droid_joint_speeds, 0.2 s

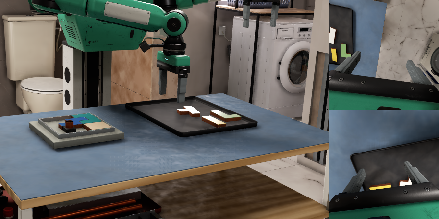R joints 96 19 -104 72 -81 81 143, 697 -81 98, 0 0 -100, -100 1 0, 93. L joints 111 58 -94 100 -76 102 -136, 567 344 281, 0 0 -100, 0 100 0, 110. Torso joints 620. Camera 2019 -911 476, -82 50 -26, 51 86 4

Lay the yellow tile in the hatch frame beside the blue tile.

[-0.15, -0.69, 0.05, -0.81, 0.05, 0.07, -0.05, 0.16, 0.00, 0.00, 0.00, 0.00, 0.00, 0.00, 0.00, 0.00, 0.000]
